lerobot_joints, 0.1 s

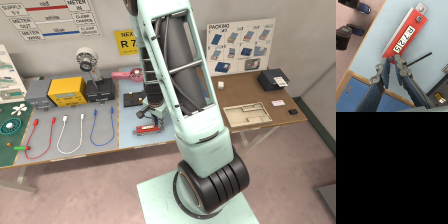R joints -9 38 -6 131 19 11 37, 383 16 54, 2 0 -100, 79 61 1, 13. Torso joints 430. Base. Camera -13 110 754, 52 -19 -83, -35 -94 0
{"j1.pos": -8.6, "j2.pos": 37.6, "j3.pos": -6.2, "j4.pos": 131.2, "j5.pos": 18.8, "j6.pos": 11.2, "j7.pos": 37.3, "grip.pos": 10, "t1.pos": 429.7, "forward.pos": 0.0, "left.pos": 0.0, "turn_left.pos": 0.0}

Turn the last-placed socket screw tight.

{"j1.pos": -12.5, "j2.pos": 37.8, "j3.pos": -10.4, "j4.pos": 131.5, "j5.pos": 29.1, "j6.pos": 11.9, "j7.pos": 50.8, "grip.pos": 0, "t1.pos": 429.7, "forward.pos": 0.0, "left.pos": 0.0, "turn_left.pos": 0.0}
